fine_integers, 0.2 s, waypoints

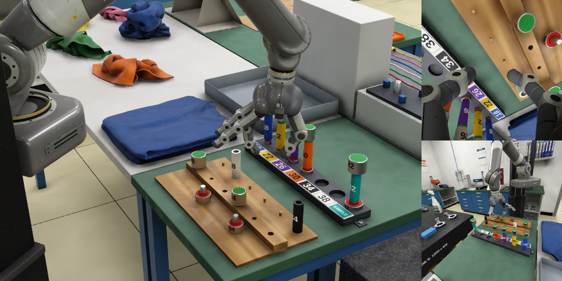R 475 -362 140, -4 10 -99, -36 93 11, 46, tips 0 -36 176, 30 125 157, 0 34 178, -30 124 157. Base. Camera -796 -890 879, 78 42 -46, 47 -88 -2
47486,-36179,13967,5789,-30671,-1631,4629,0,-3585,17574,3034,12474,15691,0,3374,17786,-3034,12440,15699,0,0,0

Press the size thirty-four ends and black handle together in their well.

43473,-34562,11854,5770,-30628,-1703,4615,0,-3529,17612,3034,12449,15715,0,3356,17838,-3034,12422,15740,-2,0,0
